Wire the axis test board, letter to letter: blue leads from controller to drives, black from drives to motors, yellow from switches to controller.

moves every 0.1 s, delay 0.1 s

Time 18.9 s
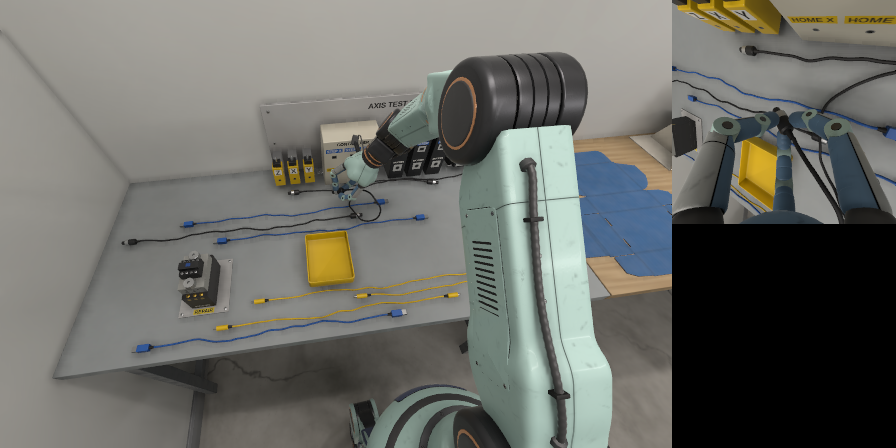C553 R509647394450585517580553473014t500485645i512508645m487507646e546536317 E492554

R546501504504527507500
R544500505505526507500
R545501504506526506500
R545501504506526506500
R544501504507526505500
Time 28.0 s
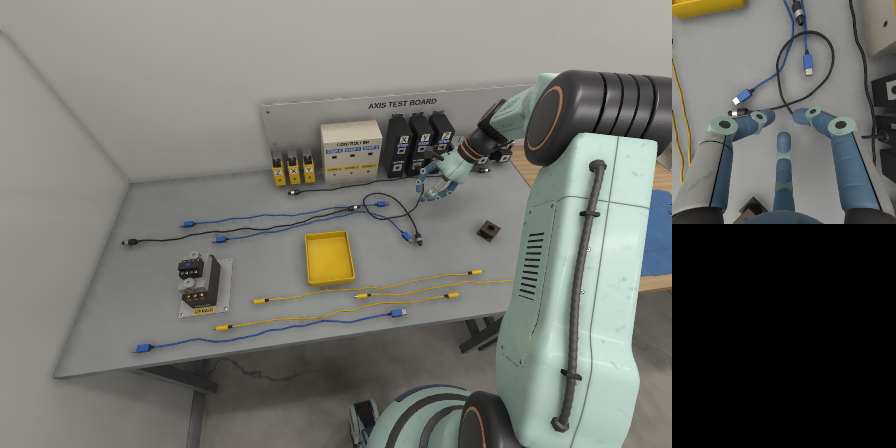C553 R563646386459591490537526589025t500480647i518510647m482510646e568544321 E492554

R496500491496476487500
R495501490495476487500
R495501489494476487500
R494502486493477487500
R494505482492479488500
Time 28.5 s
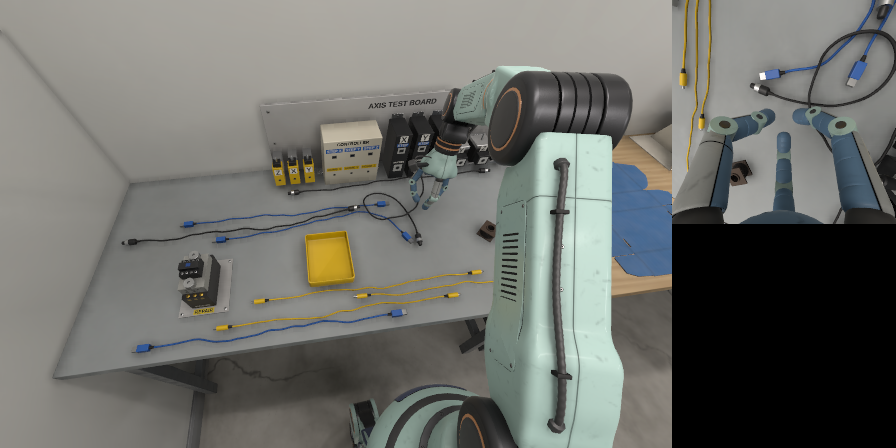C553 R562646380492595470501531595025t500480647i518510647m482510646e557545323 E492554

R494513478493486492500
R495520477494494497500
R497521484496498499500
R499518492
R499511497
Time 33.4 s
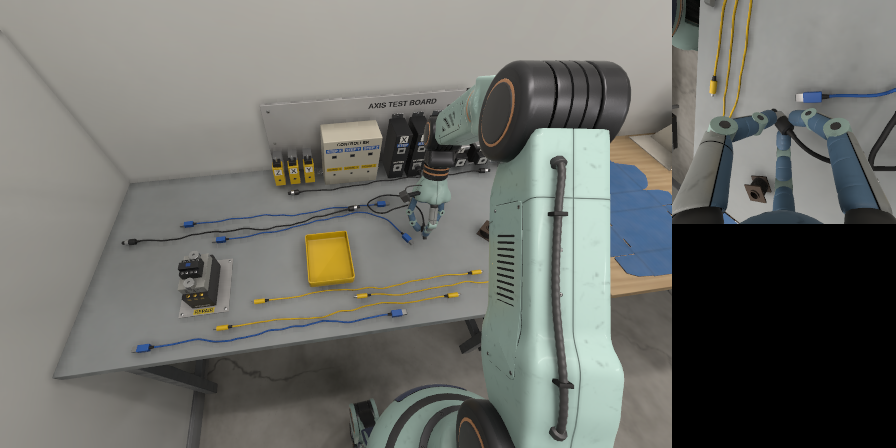C553 R560654364499592461502539592017t500482645i514507646m486508646e554541321 E492554

hold
R508493507502500499500t500506497i488496494m511494494
R516487514504499499500t500509496i485493492m515492491
R521487519508492499500t500510496m516492491
R523490521511484498500t500509496i485493492
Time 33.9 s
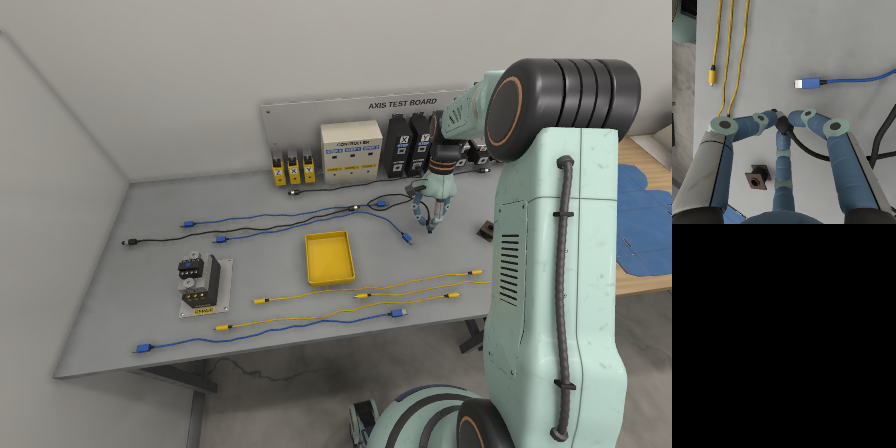C553 R566650369502594467498533594015t500483645i513507646m486507646e556540319 E492554

R520493519511479497500
R516496515510476497500t500510496i482493490m518491490
R513498513509474496500t500511494i480492488m520490487
R512498511508474496500t500513494i478490487m522489486
R510499510506474496500
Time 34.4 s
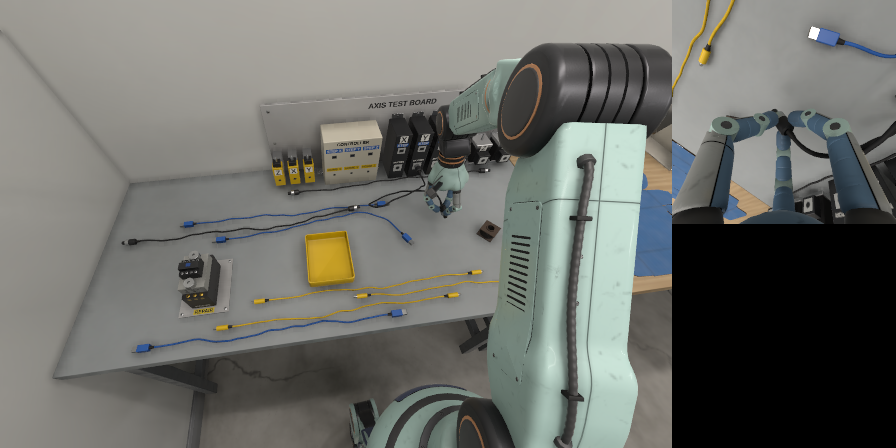C553 R576648378517598489457517589014t500484644i513507646m487507646e556535315 E492554

R510499509506474495500
R510499509505473495500t500510495i480492489m520490488
R510499509505473495500t500512494i478491487m522489486
R511500509504474495500t500510495i480492488m520491488
R511500509504475495500t500512494i478491486m522489486
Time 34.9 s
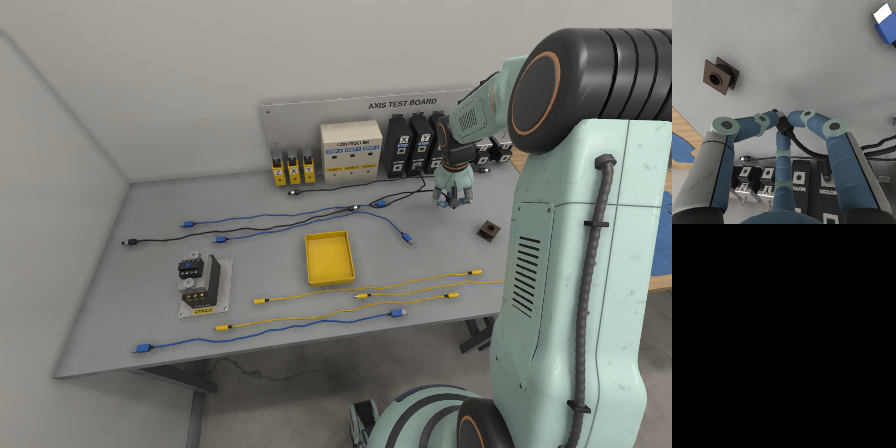C553 R582647384526596509420516558014t500484645i513507646m487507646e556531312 E492554

R511499509503474494500
R511500509503473493500t500510495i480492488m521491487
R510500510503474494500t500512494i478491487m523490486
R511500510503474493500
R512500509503474493500
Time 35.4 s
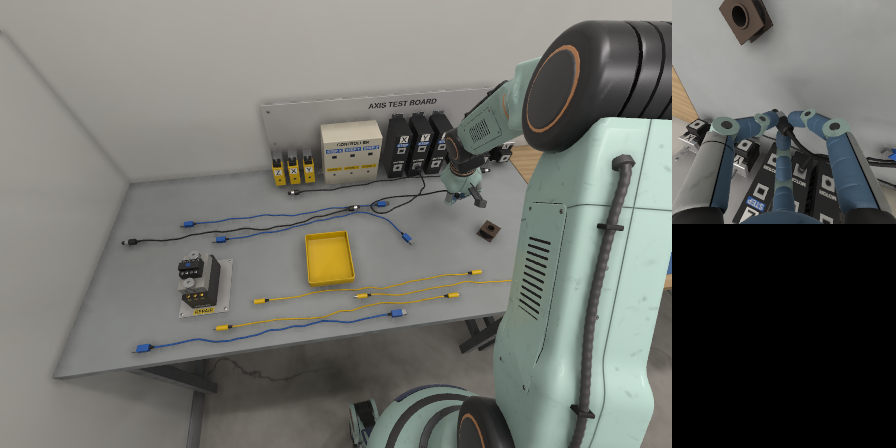C553 R588647390528592528404525515014t500484645i512507646m487507646e558529310 E492554

R511501509503474493500t500509495i481493489m520491488
R512501510503474492500t500511494i479492487m522490486
R512501510503475492500t500509495i481494489m520492488
R512500510503475491500t500507497i483495491m518493490
R512501510503475491500t500509496i481493489m520492488
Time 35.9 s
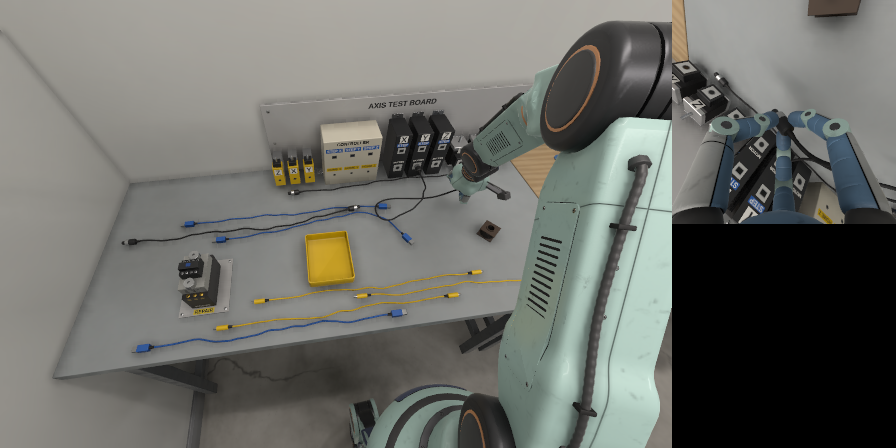C553 R594647396524586546413540470014t500484644i512507646m487507646e563530310 E492554

R512502510504475491500t500511495i479492487m522490486
R513501511504475491500t500509496i480493489m520492488
R513501510504476490500t500510495i479492487m522491486
R512502510505476490500t500506497i484495491m518494490
R513502511505476490500t500507497i483495491m519493490
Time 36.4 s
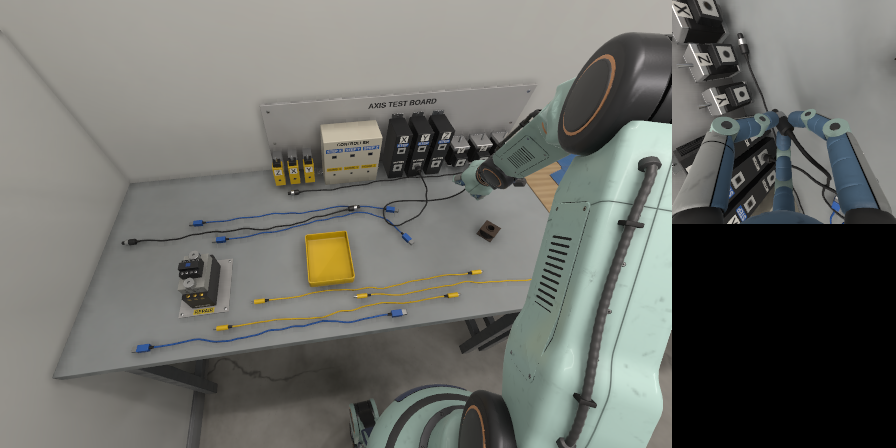C553 R601649402514578561445557439014t500484645i512507646m487507646e570533312 E492554

R514503511505476489500
R514506512506476489500t500506497m518493490
R514509514507476489500
R512512519508477489500t500507497m519493489
R509514524508479490500
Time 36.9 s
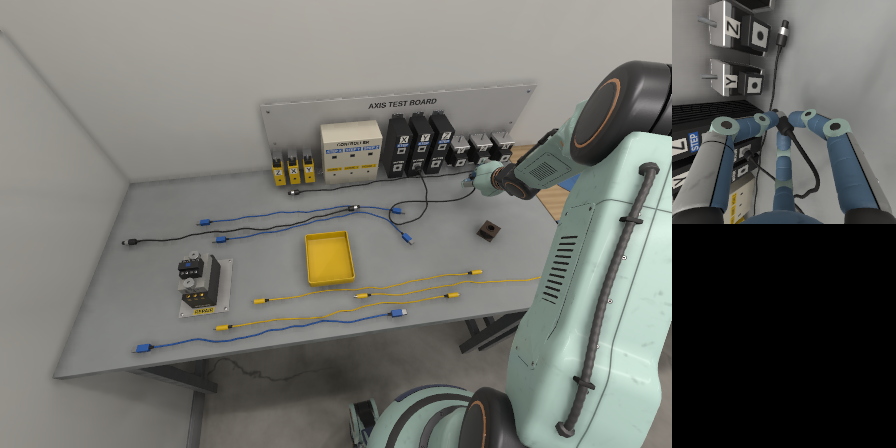C553 R607652410499569572489571431015t500484645i513507646m486508646e580542316 E492554

R504514529507485493500t500509496i480494489m521492487
R500512531506491495500t500510495i478493487m523491485
R498508527t500511494i477492486m524490484
R498505520
R498502511t500508496i480494488m521492487
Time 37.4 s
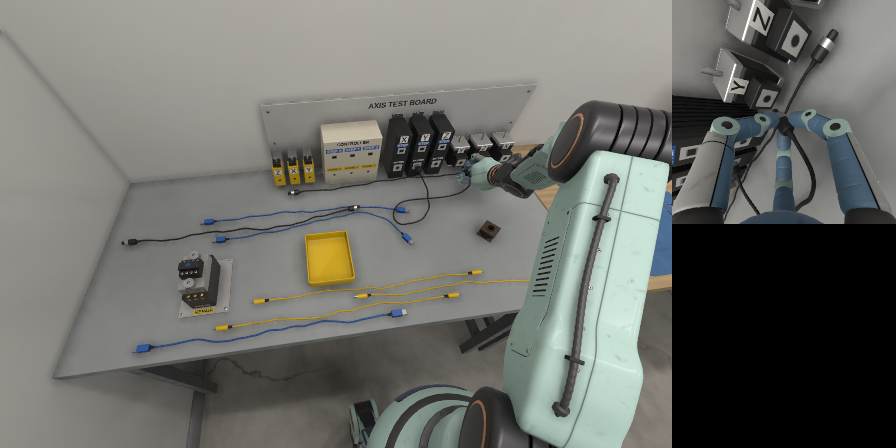C553 R608658424493564576506577436014t500485644i512508646m487508646e583555323 E492554

Rt500504498i483495491m518494490
hold
Rm519493489
hold
hold
Rm520494489
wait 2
R501502502503498500500
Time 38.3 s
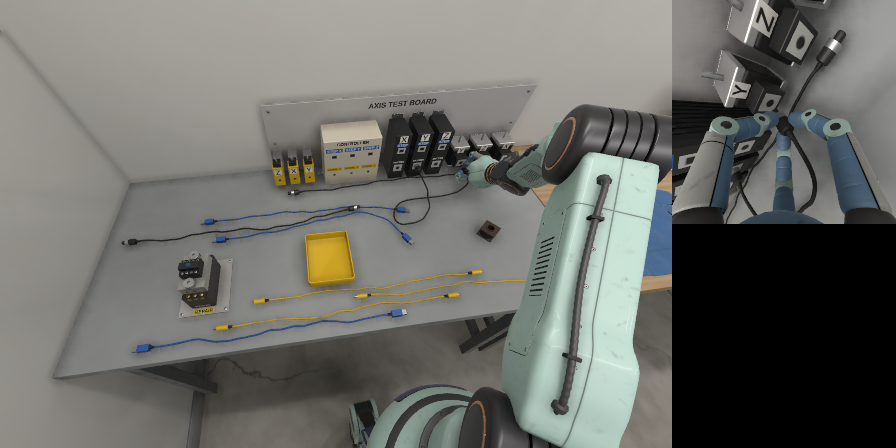C553 R607658425493564577506577436014t500484644i512507646m487508646e583556323 E492554

R502503503506498500500
R503502503507498500500
R502501503507498500500t499504498m520494488
R500501504
R500500504
